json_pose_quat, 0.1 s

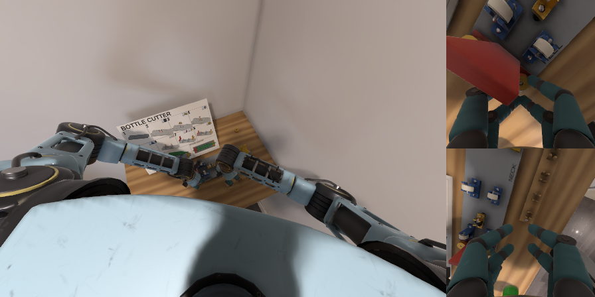R 309 40 130, 0 0 -100, -57 -82 0, 22, tips 19 -19 131, 19 19 131, -19 19 131, -19 -19 131. L 266 201 35, 0 0 -100, -26 -97 0, 18, tips 19 17 130, 19 -17 130, -19 -5 130, -19 5 130. Base. Camera 117 15 803, 43 10 -90, 22 -98 0
{"right": {"position": [0.309, 0.040, 0.130], "rotation": [0.001, -0.955, 0.298, -0.001], "gripper": 0.022, "thumb": [0.019, -0.019, 0.131], "index": [0.019, 0.019, 0.131], "middle": [-0.019, 0.019, 0.131], "ring": [-0.019, -0.019, 0.131]}, "left": {"position": [0.266, 0.201, 0.035], "rotation": [0.001, 0.992, -0.130, 0.003], "gripper": 0.018, "thumb": [0.019, 0.017, 0.130], "index": [0.019, -0.017, 0.130], "middle": [-0.019, -0.005, 0.130], "ring": [-0.019, 0.005, 0.130]}, "base": [0.000, 0.000, 0.000]}

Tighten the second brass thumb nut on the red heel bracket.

{"right": {"position": [0.307, 0.041, 0.130]}, "left": {"position": [0.263, 0.202, 0.036], "rotation": [0.000, 0.991, -0.131, 0.002], "gripper": 0.003, "thumb": [0.018, -0.005, 0.120], "index": [0.019, 0.016, 0.112], "middle": [-0.019, 0.025, 0.108], "ring": [-0.019, -0.026, 0.108]}}
